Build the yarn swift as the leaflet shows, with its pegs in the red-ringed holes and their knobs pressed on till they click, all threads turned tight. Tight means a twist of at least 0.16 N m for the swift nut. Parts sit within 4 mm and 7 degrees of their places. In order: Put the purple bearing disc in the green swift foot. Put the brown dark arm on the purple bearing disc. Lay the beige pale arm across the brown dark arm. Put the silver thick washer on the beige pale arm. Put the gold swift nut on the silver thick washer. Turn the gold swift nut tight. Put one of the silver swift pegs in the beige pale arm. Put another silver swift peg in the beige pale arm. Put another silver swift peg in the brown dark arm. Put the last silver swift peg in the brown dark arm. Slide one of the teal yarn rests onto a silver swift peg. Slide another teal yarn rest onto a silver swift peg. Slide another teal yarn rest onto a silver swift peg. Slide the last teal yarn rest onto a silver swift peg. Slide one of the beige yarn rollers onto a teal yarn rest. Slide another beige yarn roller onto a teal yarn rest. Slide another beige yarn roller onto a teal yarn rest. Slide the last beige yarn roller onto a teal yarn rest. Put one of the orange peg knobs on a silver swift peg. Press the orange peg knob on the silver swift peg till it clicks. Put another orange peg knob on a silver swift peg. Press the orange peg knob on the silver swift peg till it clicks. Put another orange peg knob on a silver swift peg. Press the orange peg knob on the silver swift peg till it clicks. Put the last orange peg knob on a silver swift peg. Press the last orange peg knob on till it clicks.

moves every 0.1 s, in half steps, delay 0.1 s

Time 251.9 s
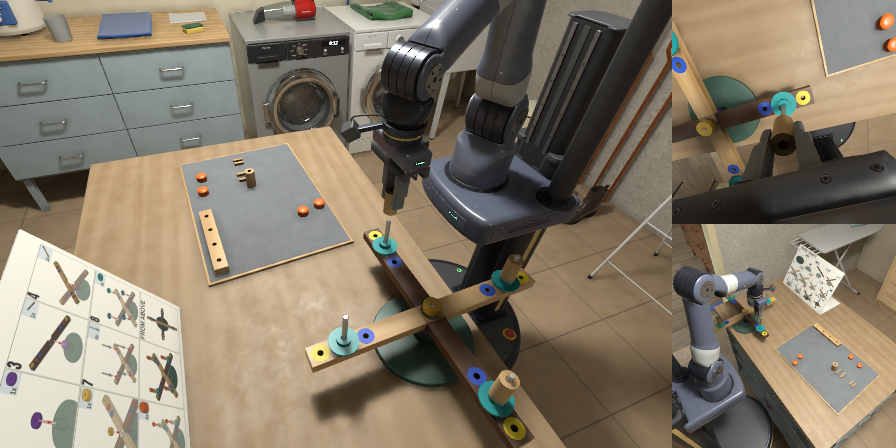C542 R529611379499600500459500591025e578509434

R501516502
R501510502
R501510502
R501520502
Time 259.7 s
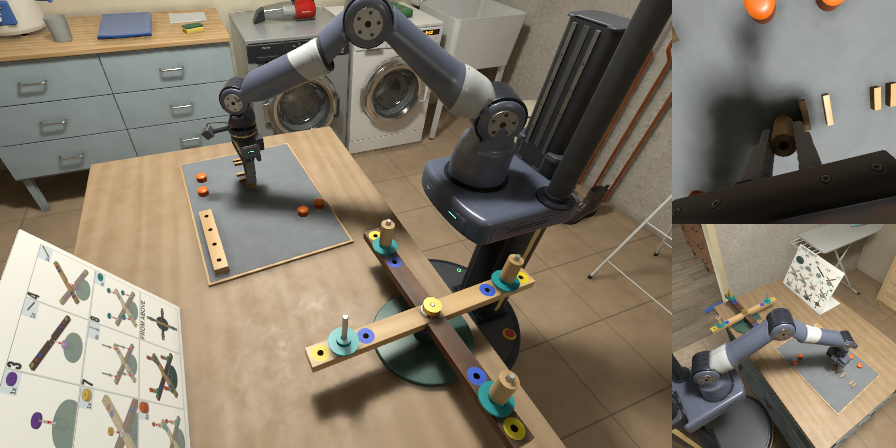C542 R444649457499600500455500589025e518548455

R513452472500494500500
R527452445500484500500
R538450426500476500500
R543452414500472500500
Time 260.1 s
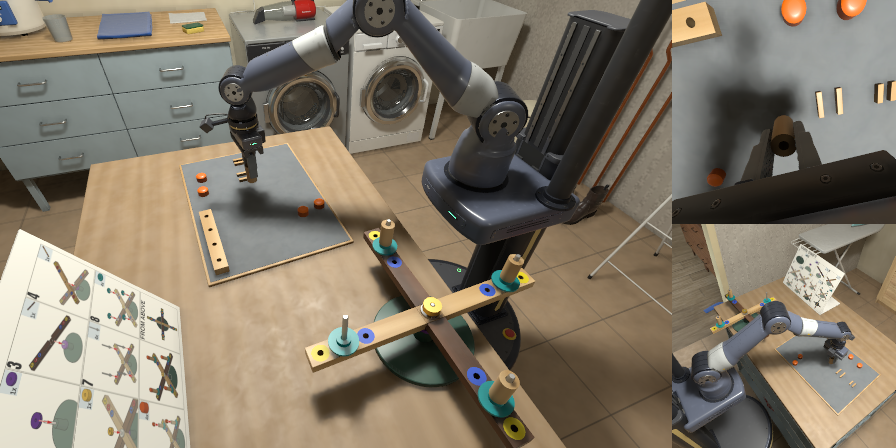C542 R451639444499600500443499582025e524540450

R544458410498468501500
R543462412498468501500
R543462412499470498500
R544462410499468498500
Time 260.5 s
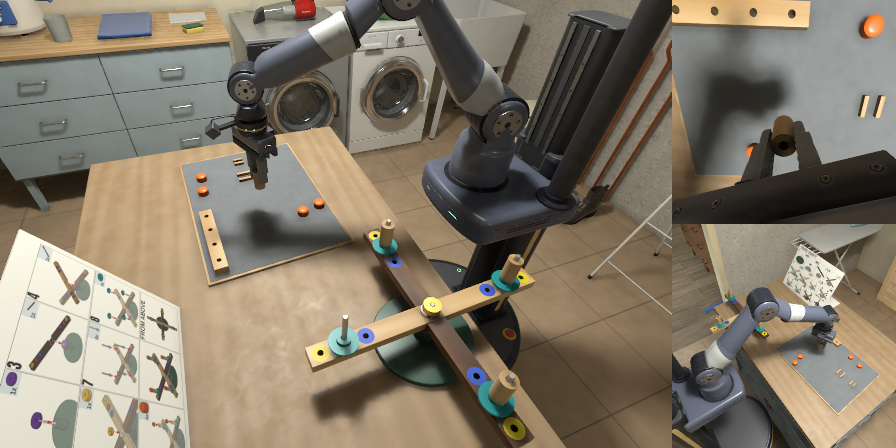C542 R460630424499600500425500566025e532531441

R544464410500468500500
R545466412500470500500
R545466412500470500500
R546466409498468499500
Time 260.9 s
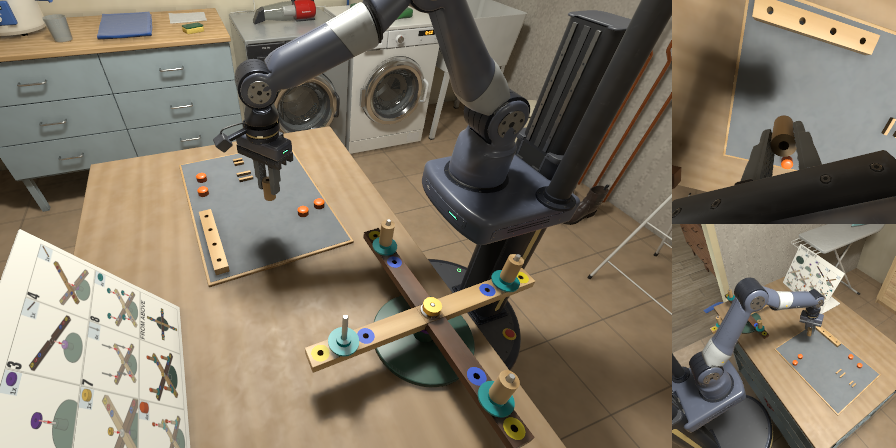C542 R470623404499600500412499547025e540526432

R546466407498468499500
R544468408500468500500
R544468410500468500500
R544466410498468501500
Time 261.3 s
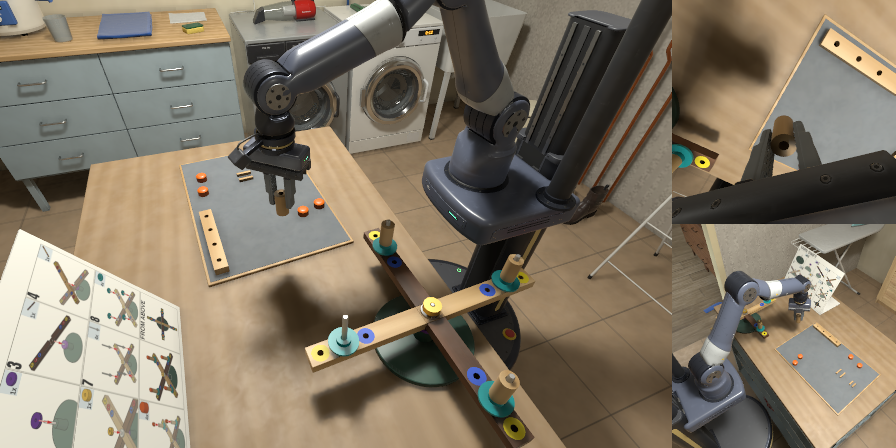C542 R480616383499600500403499523025e547524425

R544468410498468501500
R544470410500468500500
R544470410499470498500
R544470410499470498500
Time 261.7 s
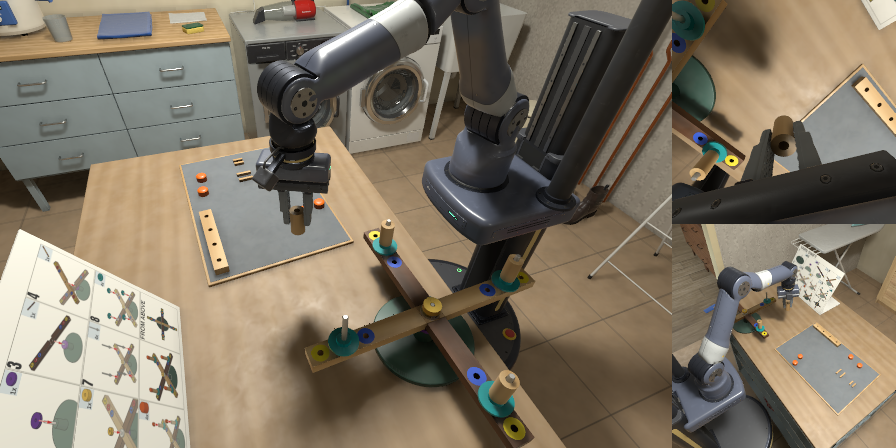C542 R490610363500600500400500500025e551525417

R544470408498468501500
R544472410498468501500
R546472407500468500500
R544474410500468500500
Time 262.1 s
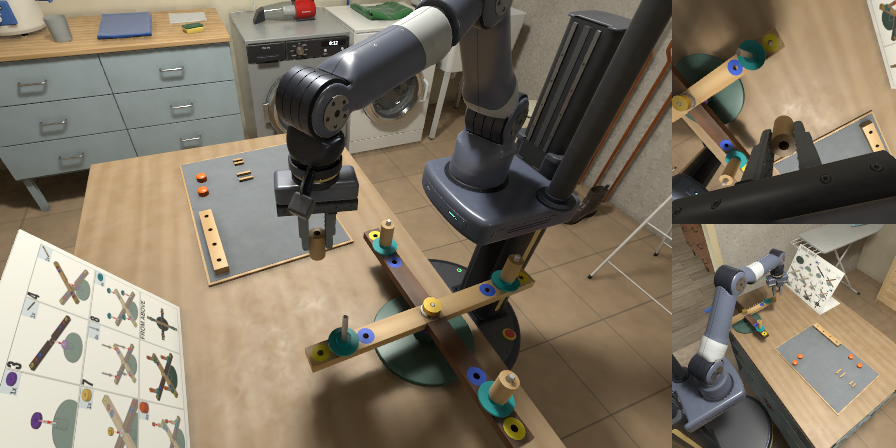C542 R500604342499600500403499475025e554529407

R541478414500470500500
R537482422498474499500
R530490440498484499500
R520496466500494500500
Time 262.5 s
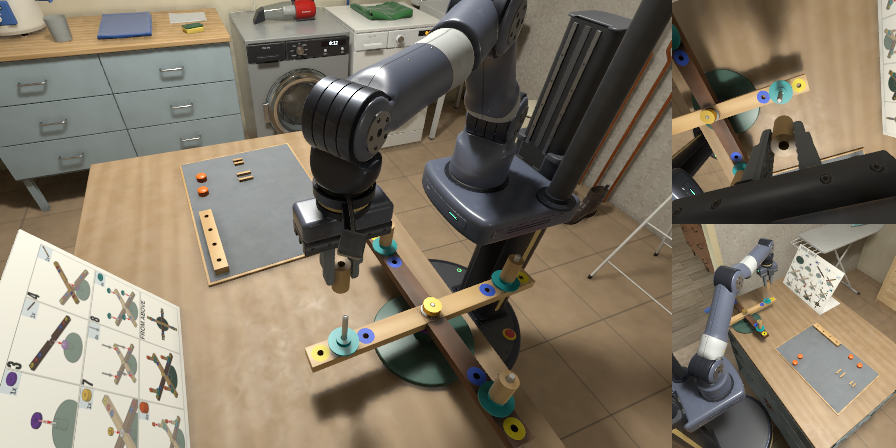C542 R506601327500600500408500461025e555536397

R510498485
R503502497498500501500
hold
hold
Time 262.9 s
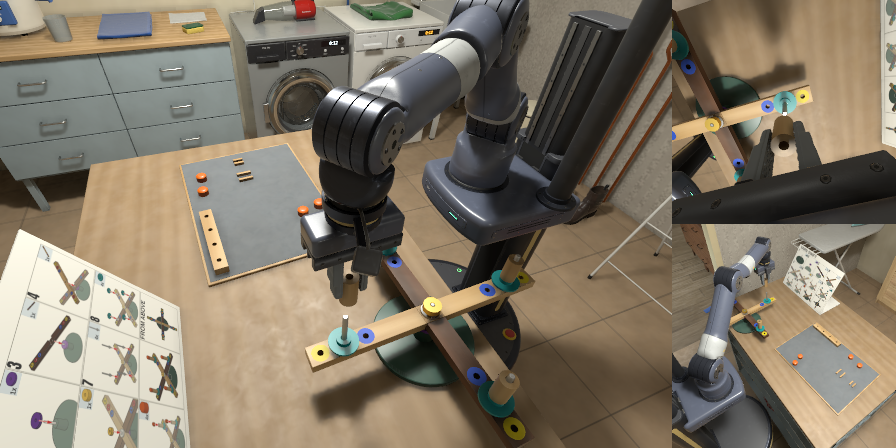C542 R508601325500600499408499460025e556537396

hold
hold
hold
R501498504
R500498506
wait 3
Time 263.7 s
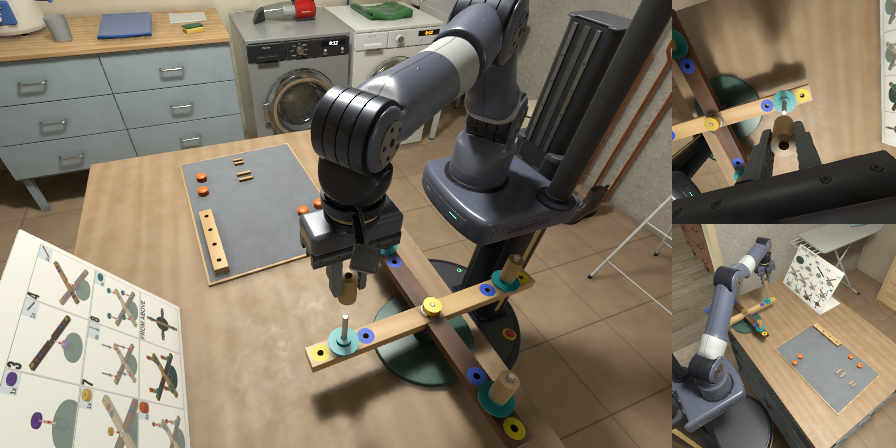C542 R507601325500600499408499460025e556536396

R501518502
R501540502
R501550504
R501544504
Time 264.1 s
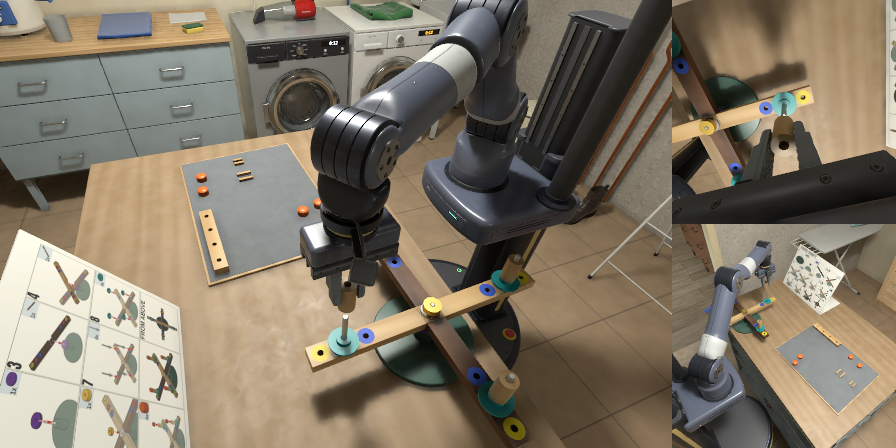C542 R507610326500600499408500460025e555537395

R501530504
R501516502
R501508502
R501510502
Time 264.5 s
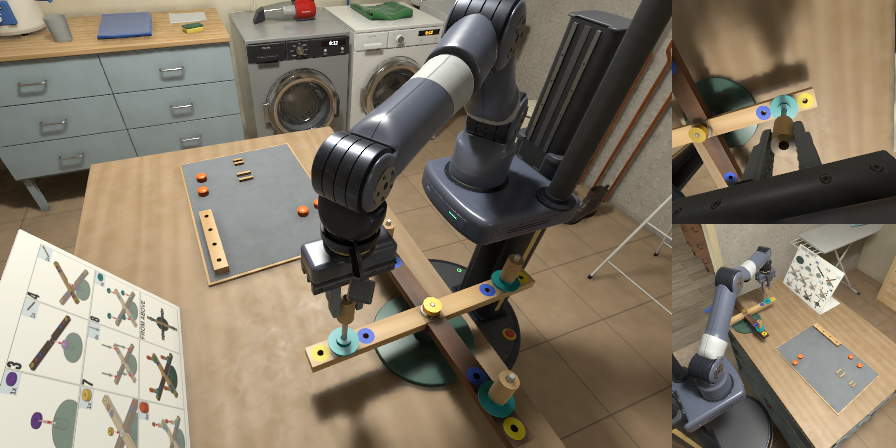C542 R507614326500600499408499460025e555538395

R501518504
R501528504
R501532502
R502534501
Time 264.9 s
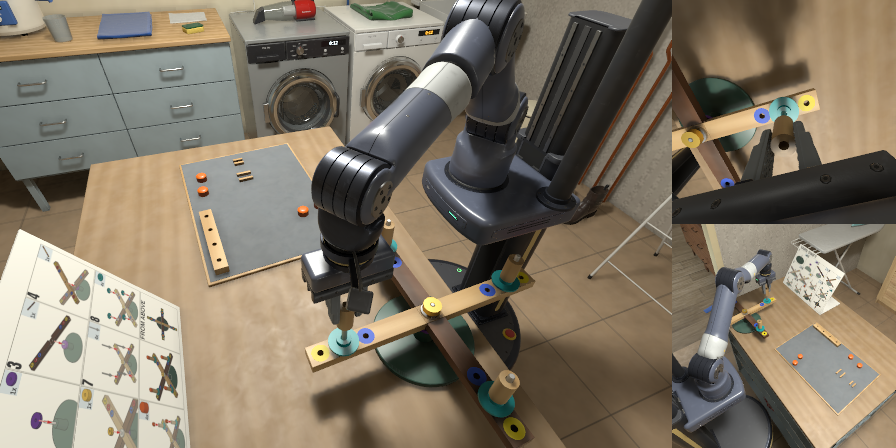C542 R507620326500600499408499460025e554540394

R503532503
R501532504
R501522502
R501512502
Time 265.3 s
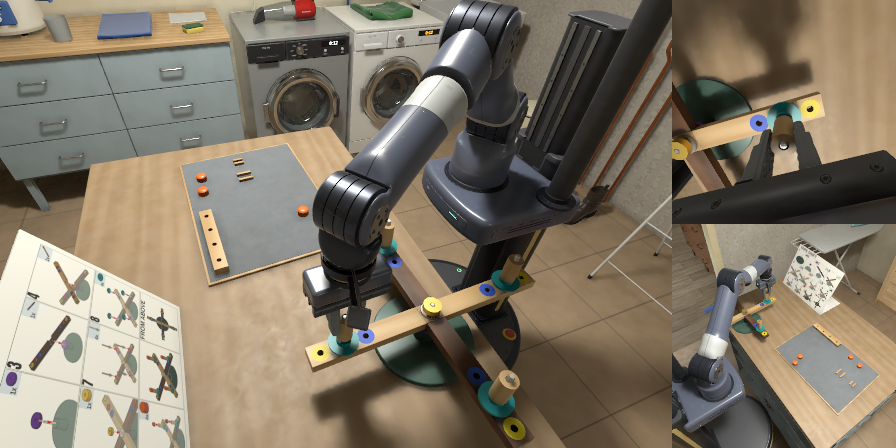C542 R507627326500600499408499460025e553541393

hold
R501500502
R501500502
hold
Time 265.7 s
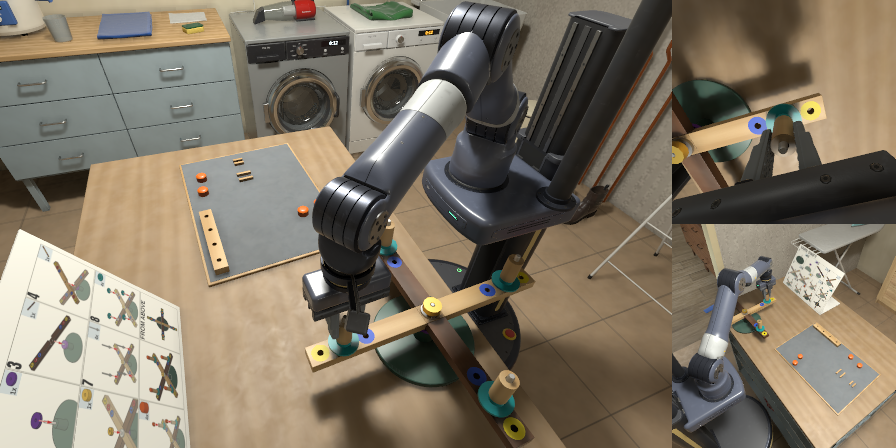C542 R507628326500600499408499460025e553542393

hold
R503498503500500500513
hold
hold
hold
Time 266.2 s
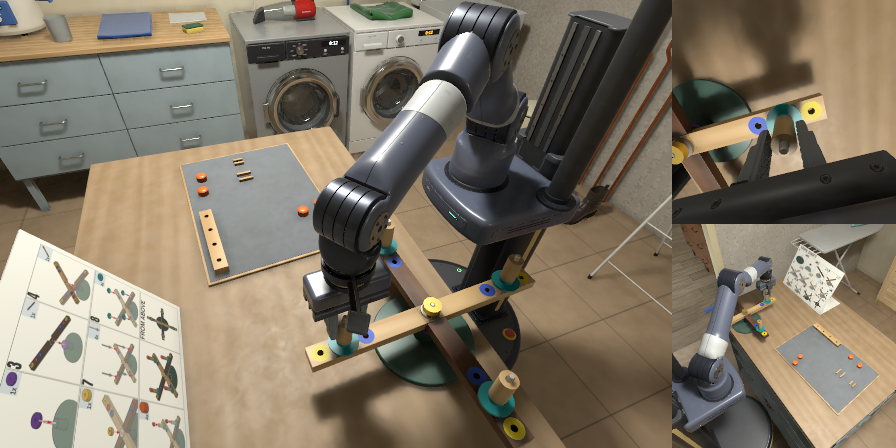C542 R507628326500600499408500460038e553542393

hold
hold
R501482502
R500462506500502500500
R497444521500508500503
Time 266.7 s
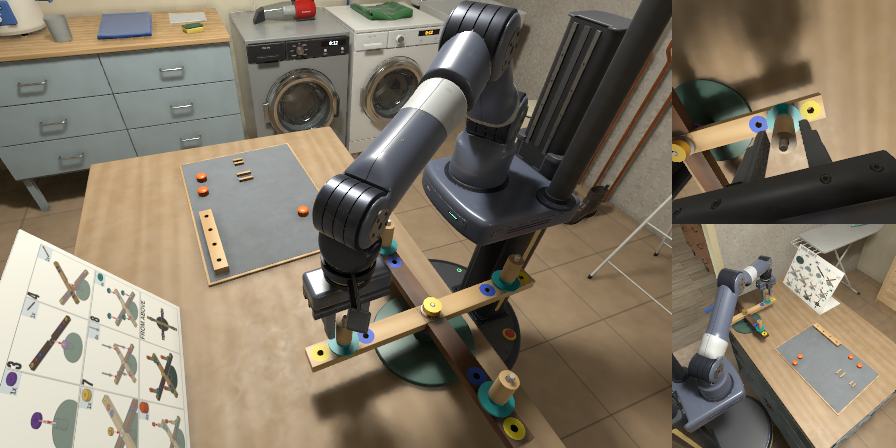C542 R507624326500600499408500461038e554540393

R492438541500516500500
R486450566500526500500
R481470586500534500500
R480488594500536500500
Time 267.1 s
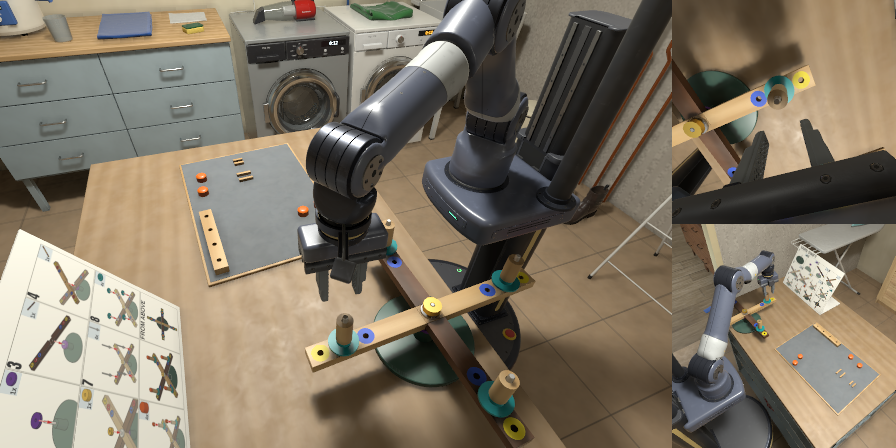C542 R503614342500600499402499482041e555531403

R480498596502536499500
R480506594502536499500
R480512594500536500500
R480516594500536500500
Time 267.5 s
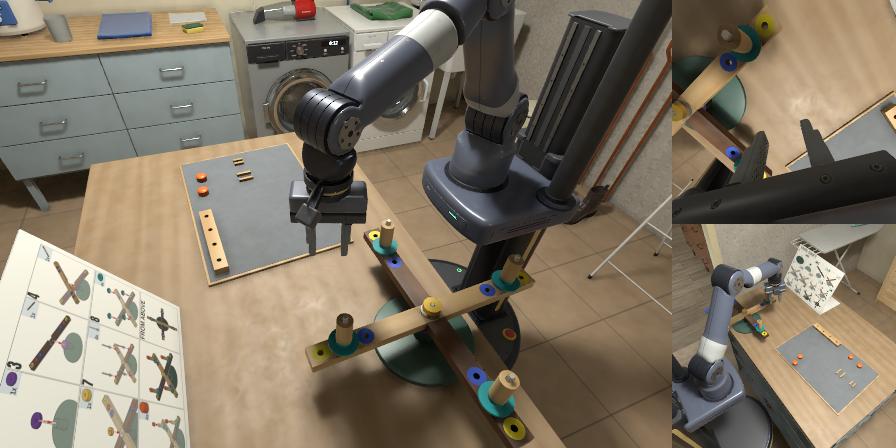C542 R499615360500600499400500506041e555523415

R480518594501536502500
R480522594501536502500
R481524592500534500500
R481528592502534499500
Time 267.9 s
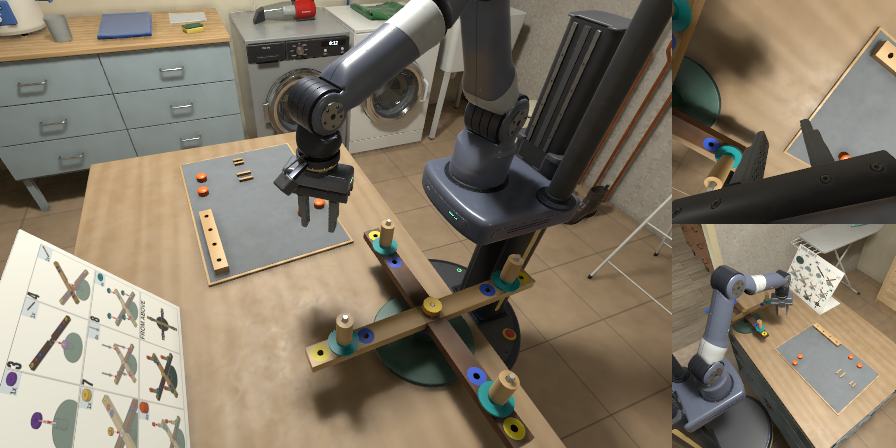C542 R493621382499600499407500536041e555520424

R481530592502536499500
R481532590500536500500
R481534590500536500500
R482536588500536500500
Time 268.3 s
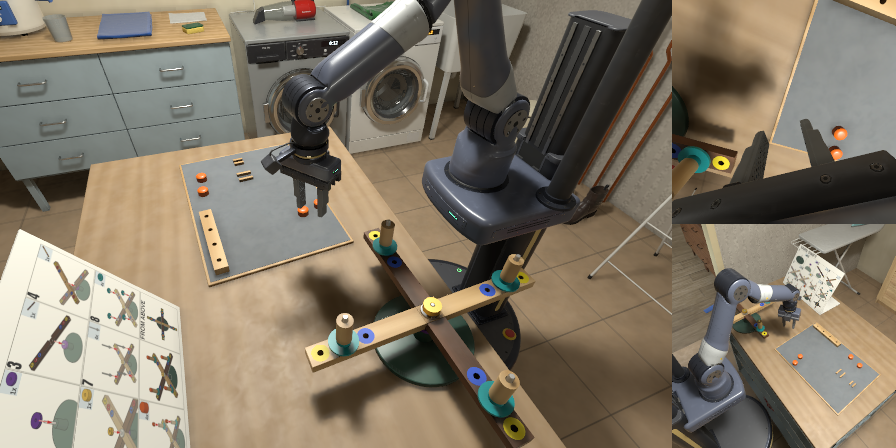C542 R489628399500600500418500557041e551519431

R481540586500536500500
R481544584501536502500
R482548581502536501500
R485552574502534499500
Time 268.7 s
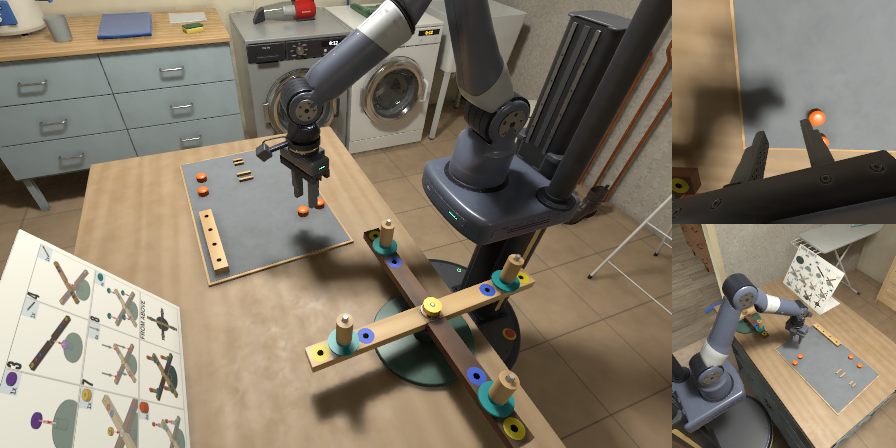C542 R484639420500600500440500580041e545522437

R488552563500530500500
R492546541500520500500
R495536522500510500500
R498520509501504502500
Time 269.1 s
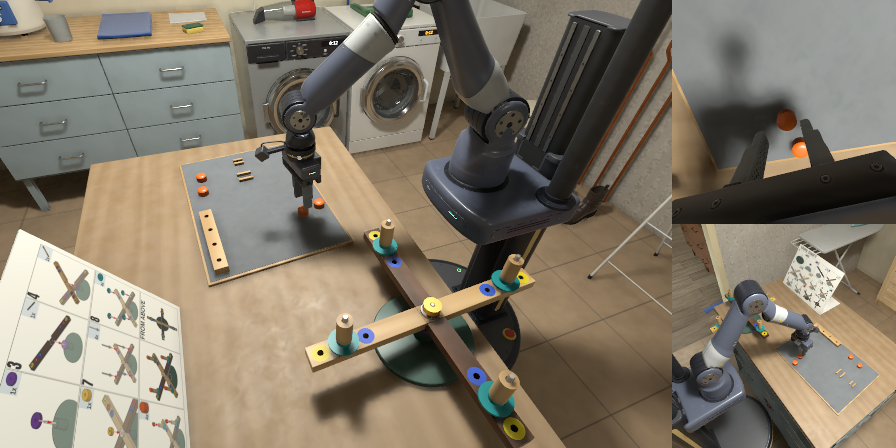C542 R482649428500600500451500587041e538526440

R501508504
R502500499
hold
hold
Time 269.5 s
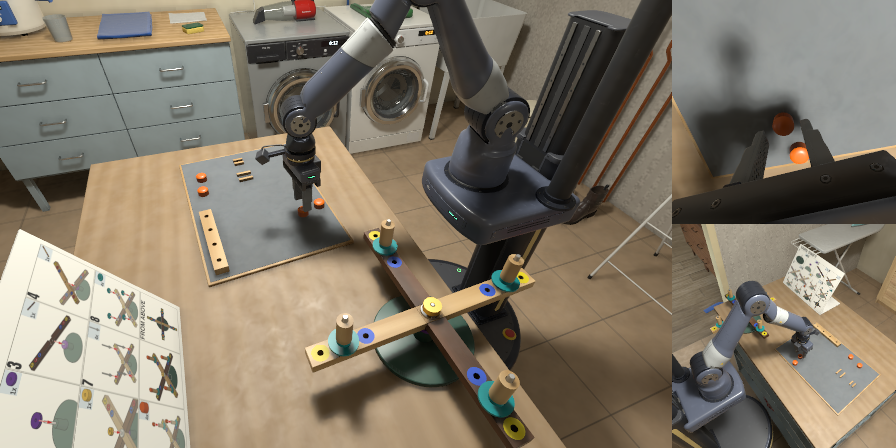C542 R482649428499600500451500587041e538527440

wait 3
R502498499
hold
R502500499
hold
hold
R501510502
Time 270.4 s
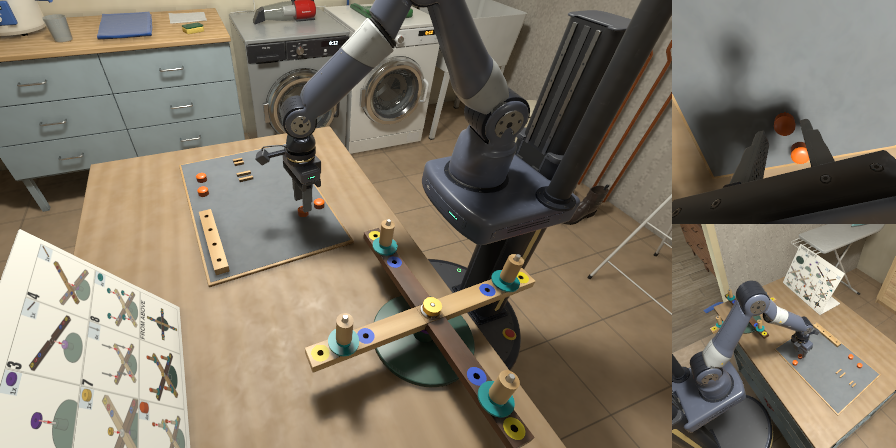C542 R482649427499600500451500587041e538527440

R501522502
R502526501
R502524499
R500516500
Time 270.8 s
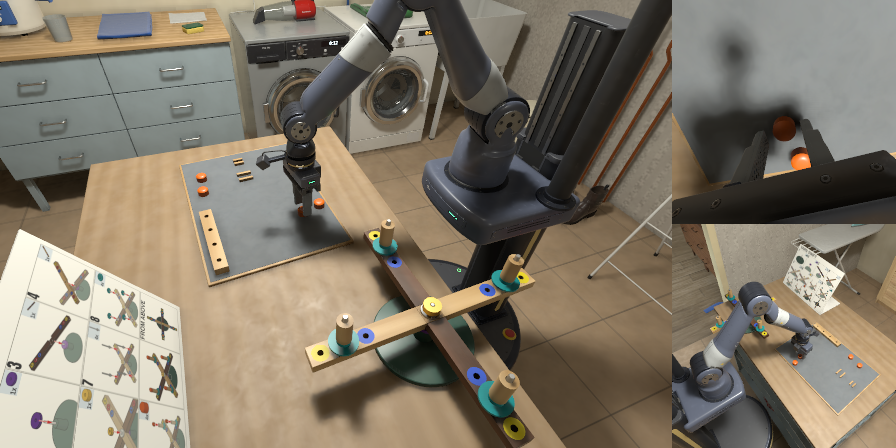C542 R483654428499600500451500587041e535529439

R500508500
R502504501
hold
hold
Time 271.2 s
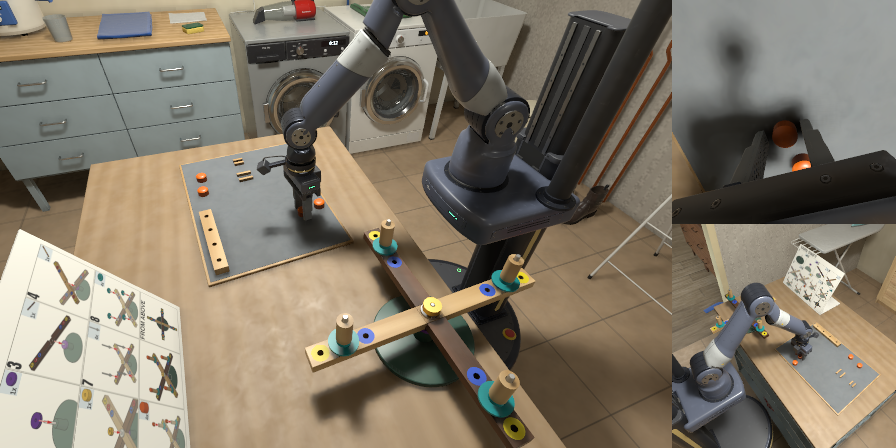C542 R482656427499600500451500587041e534530439

R501498502500500500460
hold
hold
hold
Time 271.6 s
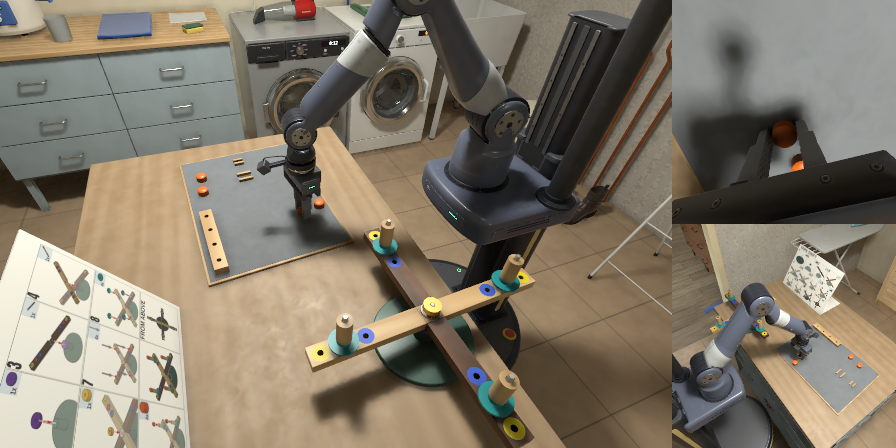C542 R482656428499600500451500587027e534530439

hold
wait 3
R502482499
R506464498
R527452485500492500500
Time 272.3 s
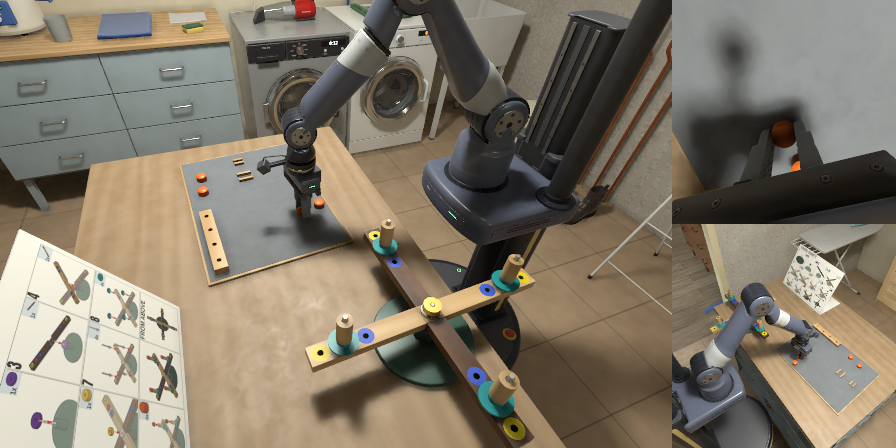C542 R483652427499600500451500587026e536528440

R549446466500482500500
R566446453500474500500
R577450448499468498500
R583452445499464498500
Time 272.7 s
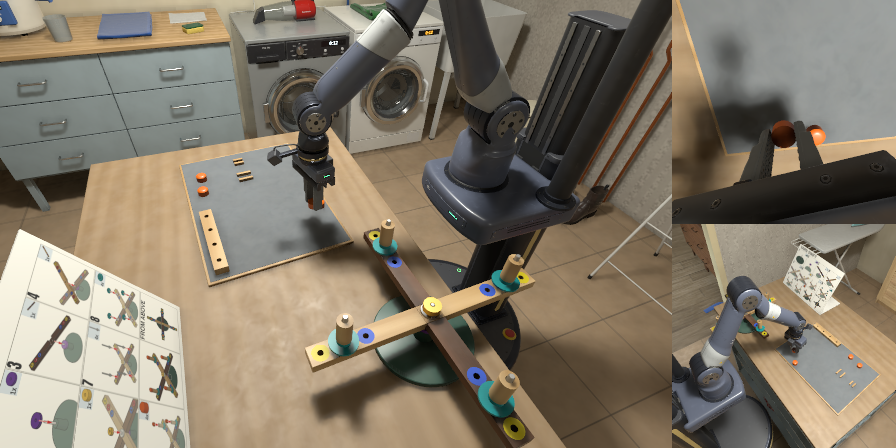C542 R496641418499600500435499576026e550519437

R583456445500462500500
R583458445500462500500
R581460445499464498500
R582460443499464498500
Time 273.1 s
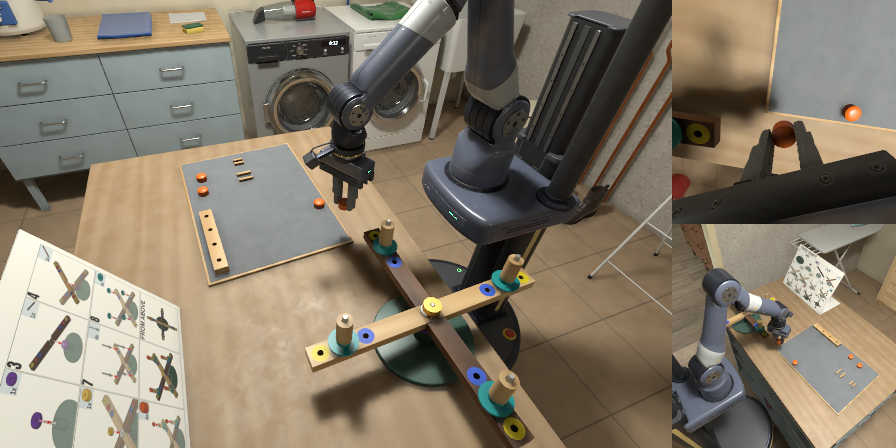C542 R512632407499600500419499558026e566512435

R584460442499464498500
R584460442499464498500
R582462443498464499500
R584462442498462499500
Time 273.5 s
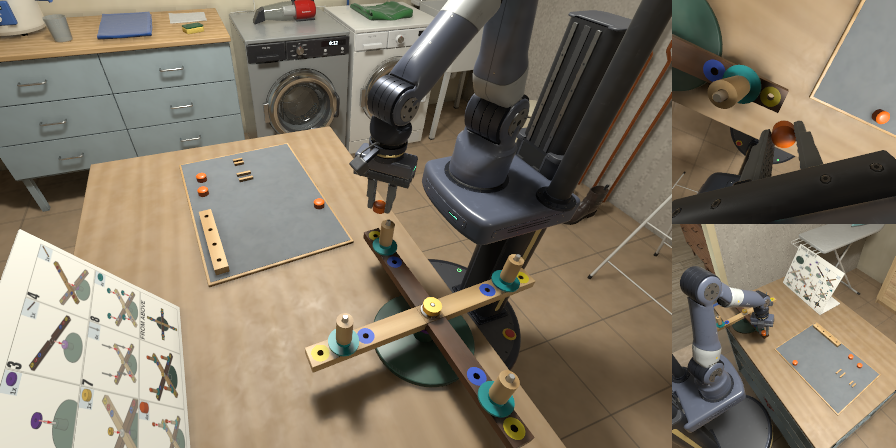C542 R531624394499600500406499534026e580508437

R582464443499464498500
R582464441500464500500
R582466441500464500500
R584466442499464498500
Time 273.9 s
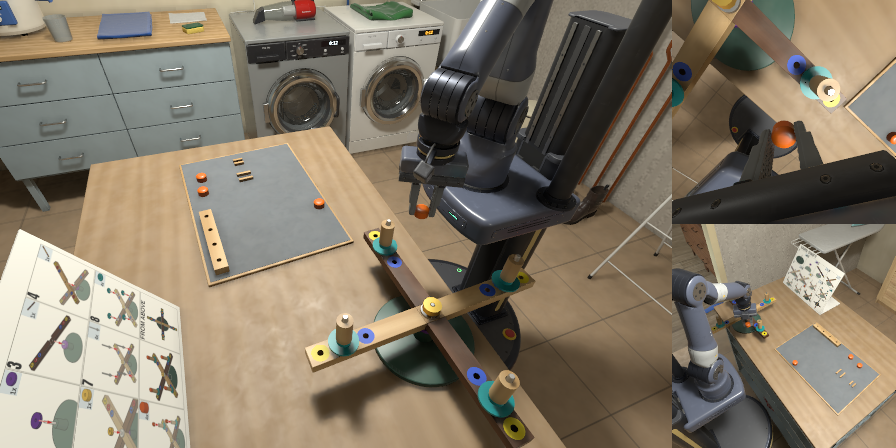C542 R549616382499600500400499506026e588506439

R582466441499464498500
R583466441499464498500
R583468441499464498500
R578474444499466498500
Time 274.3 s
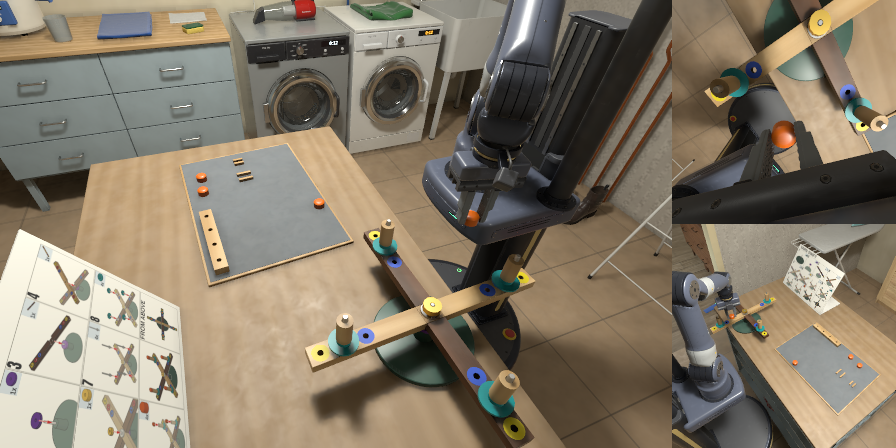C542 R570608367499600500403499475026e591506438

R571478448499470498500
R555486458498478499500
R535496474498490499500
R518500489
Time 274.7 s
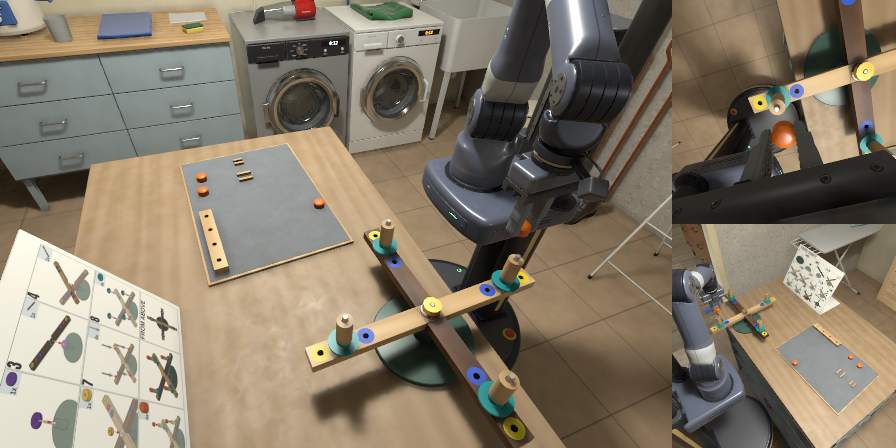C542 R582605359499600499408499460026e593507434

R504502499
R499502502500500500500
hold
hold
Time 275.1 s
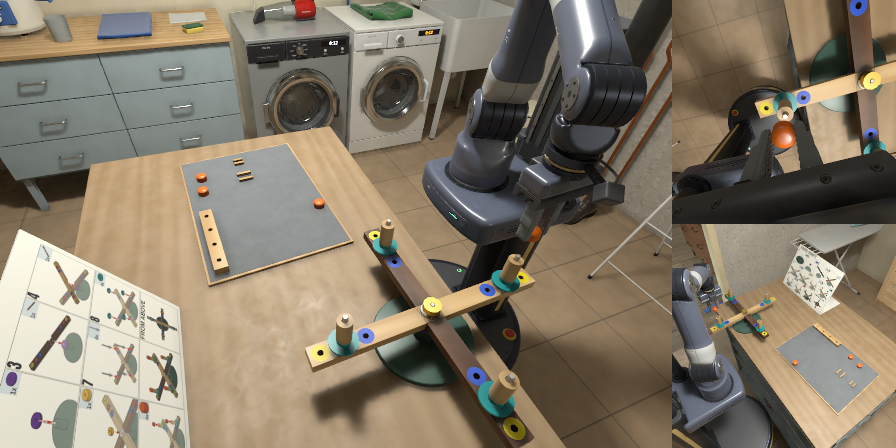C542 R584605358500600499409499459026e593507433

hold
hold
R497500503
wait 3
R499512502
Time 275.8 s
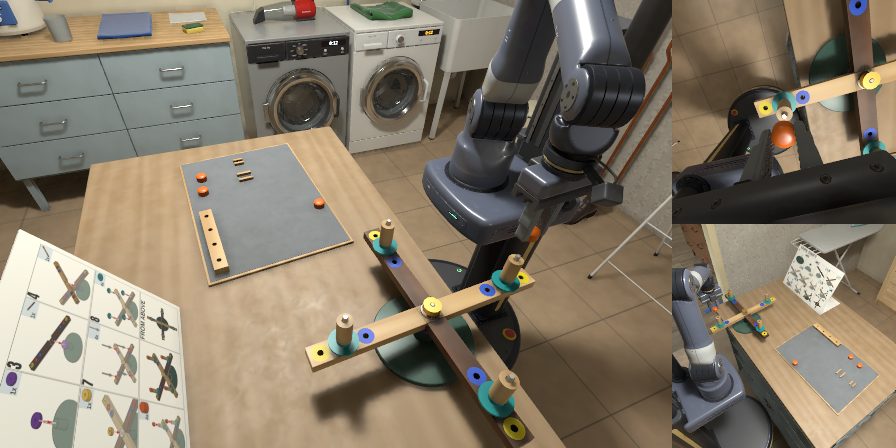C542 R583605358500600499409499459026e593507433

R499526502
R498532501
R498532501
R499532502
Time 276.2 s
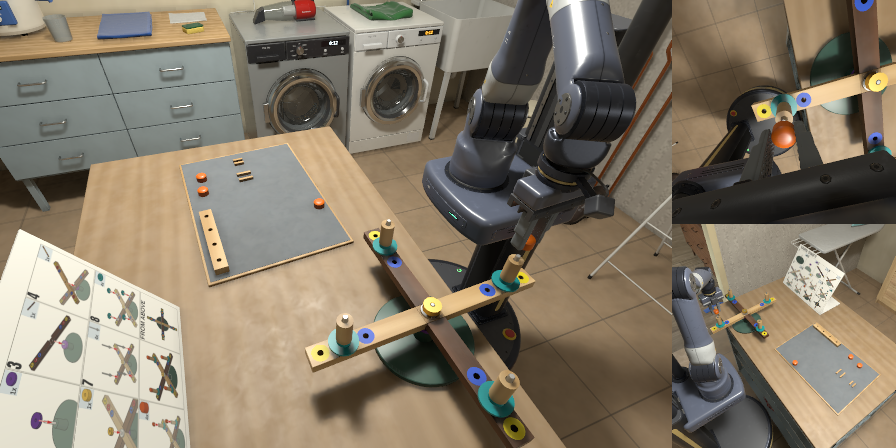C542 R583612358500600500409499459026e592508430

R499530502
R499522502
R499516502
R499512502
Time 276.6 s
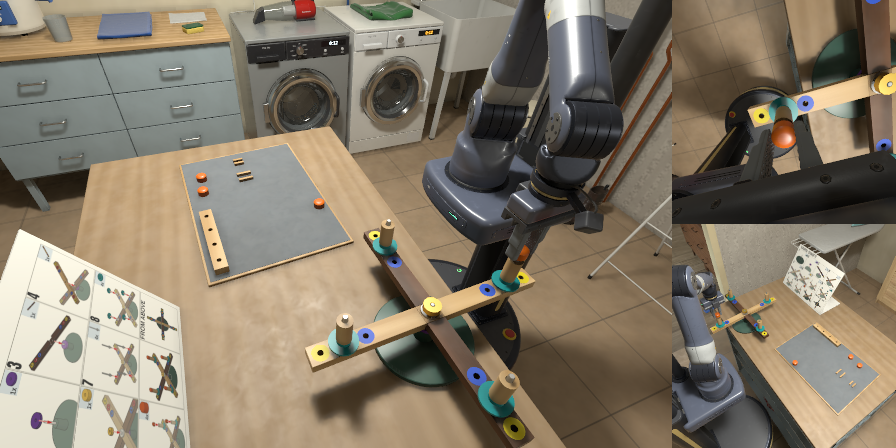C542 R583618358500600499409499459026e592509427

R501510502
R501506502
hold
hold
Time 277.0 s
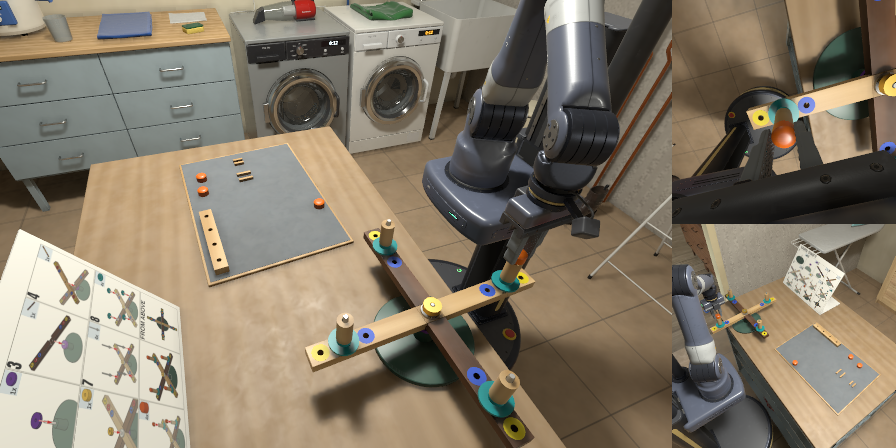C542 R583619358500600499409499459026e592509426

R499498502500500500510
R499498502500500500509
hold
hold
hold
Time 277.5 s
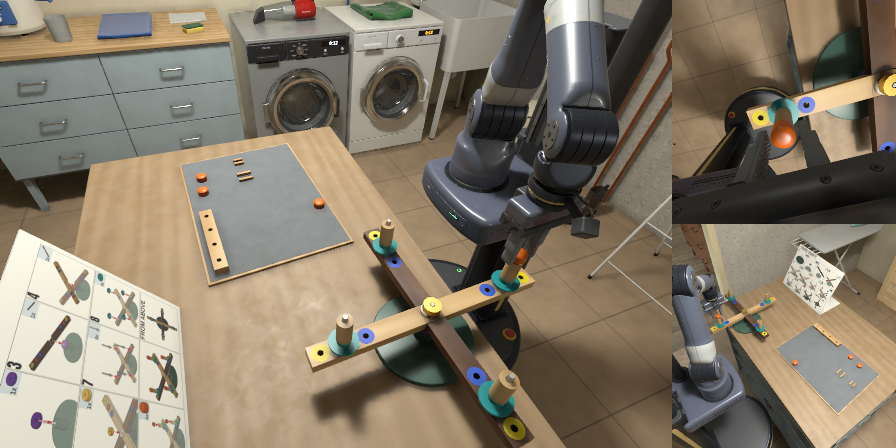C542 R583619358500600500409499459035e592509426

hold
R501492502
R501482502
R499478502
R499482502
R499490502
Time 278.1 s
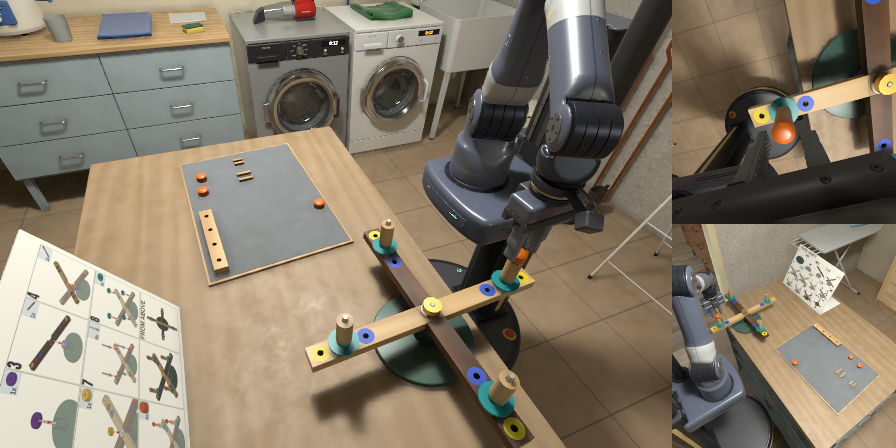C542 R583615358500600499409499459035e592509428

hold
hold
R501498502500500500474
hold
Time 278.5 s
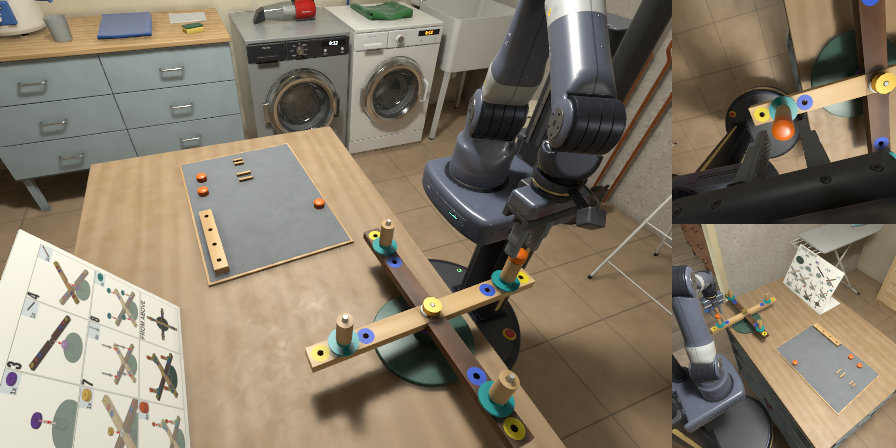C542 R583615358500600500409499459027e592508428

hold
hold
hold
hold
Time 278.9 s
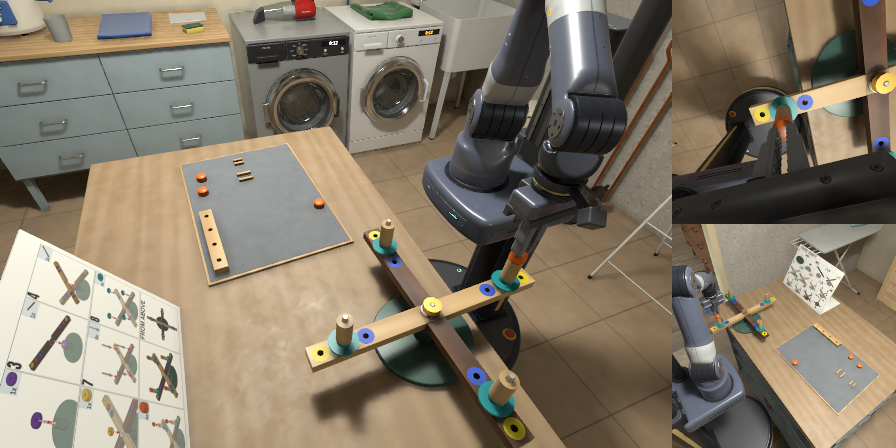C542 R583615358500600500409499459009e592508428

R499500502
R499504502
R501506502498500501500
R503506503499500502500
R503506503497500505500
R503508503497500505500
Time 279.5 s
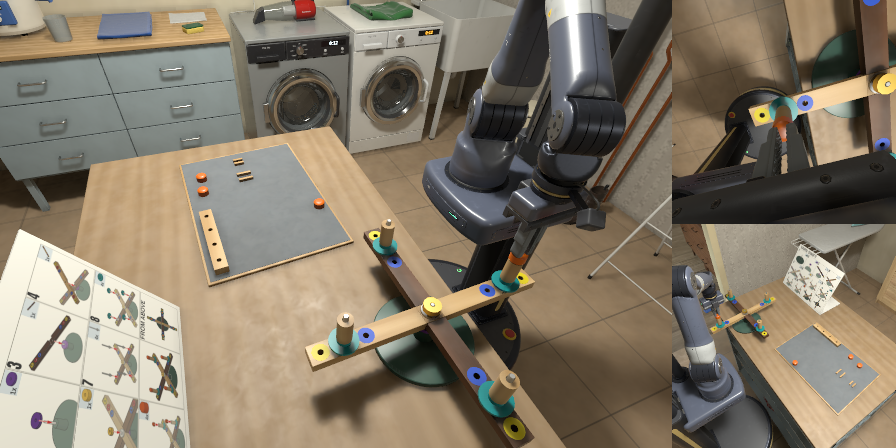C542 R583616358498600498409497459009e592508428

R503508503497500505500
R503508503
R501512504499500502500
R501516504499500504500
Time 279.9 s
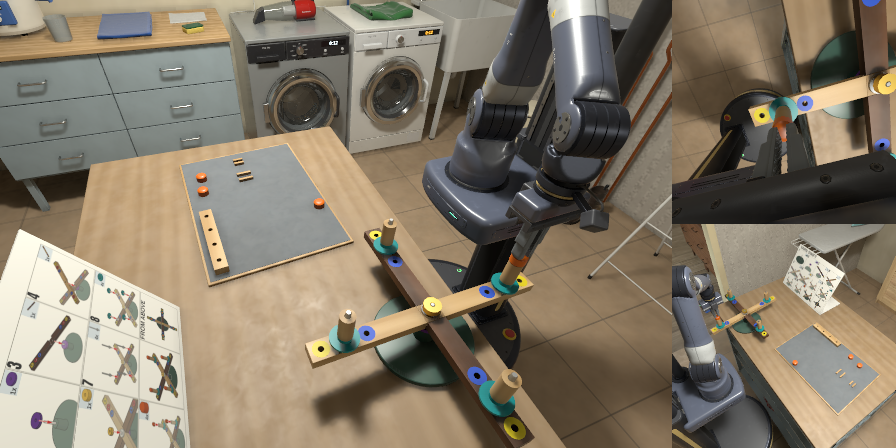C542 R584618358495600497409494460009e593508428

R501520504499500504500
R499526504499500502500
R499526504501500502500
hold
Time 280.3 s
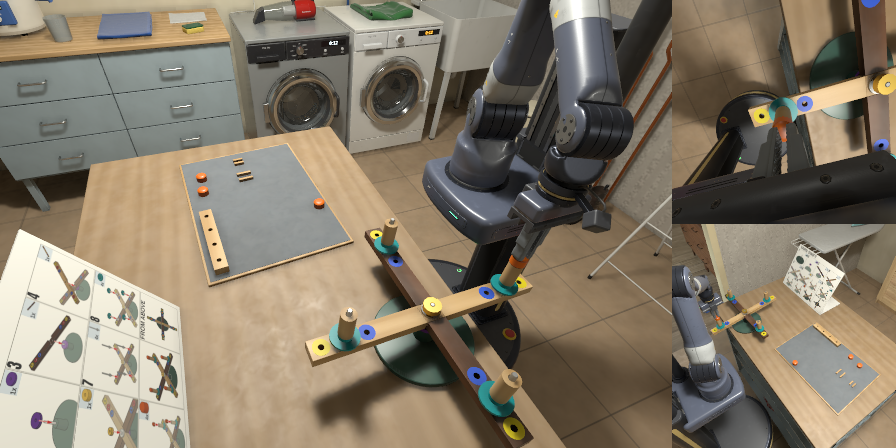C542 R585619358493600495409491460009e594508428

hold
hold
R497516503501500498500
R497508503503500497500
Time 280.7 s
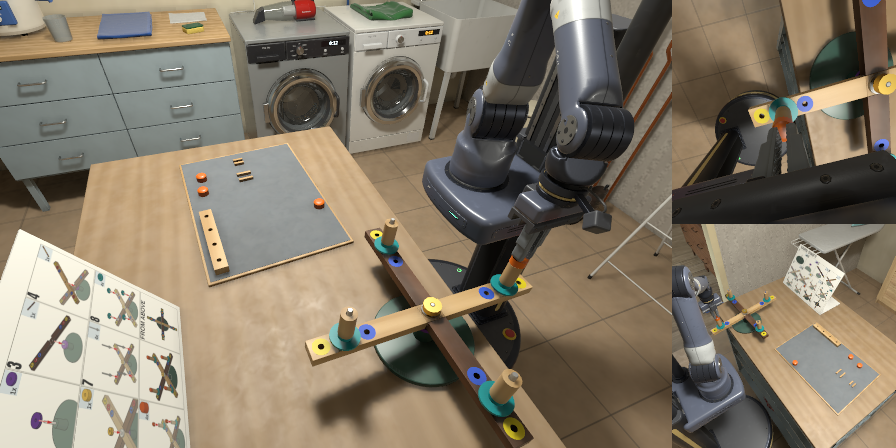C542 R585619358493600495409492460009e593508428

R495502503503500497500
R497498503503500495500
R496496501
R496494501501500496500
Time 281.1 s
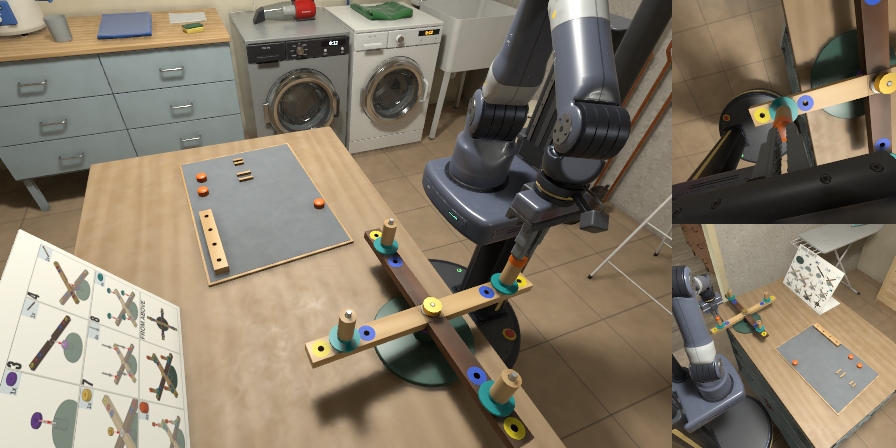C542 R584618358495600497409495460009e593509428

R496494501503500495500
R496492501503500495500
R496492499501500496500
R496492501501500498500
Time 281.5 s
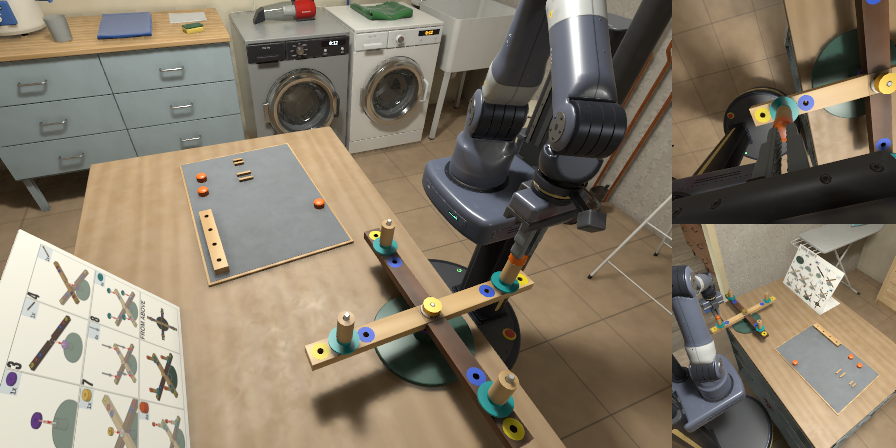C542 R583616358499600499409499459009e592509428

R496494501501500498500
R499494502
hold
hold
